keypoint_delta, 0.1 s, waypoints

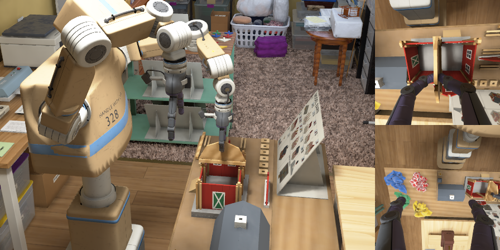R -38 646 1261, 0 100 0, 16 0 99, 126, tips 0 -74 146, 0 74 147. L 112 954 1657, -1 100 -6, 15 7 99, 0, tips 0 7 145, 0 -9 145. Base. Camera 1181, -1 46 89, 100 1 0

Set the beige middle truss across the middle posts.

R500500500500500499500500499 L500503499501501505500500497t500480489i500530481 B500500501
